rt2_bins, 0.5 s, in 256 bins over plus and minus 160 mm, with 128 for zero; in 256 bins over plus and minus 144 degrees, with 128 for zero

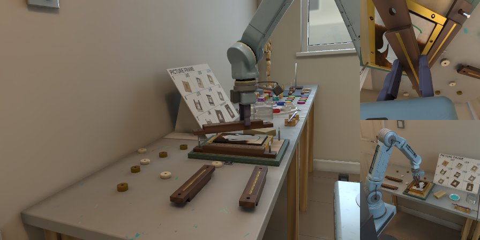R 417 -171 106, 0 1 -100, -56 83 0, 29. Base. Camera 203 691 304, 44 -87 -20, -90 -43 -7

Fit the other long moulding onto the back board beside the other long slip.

0 96 45 127 128 128 103 255 128 128 128
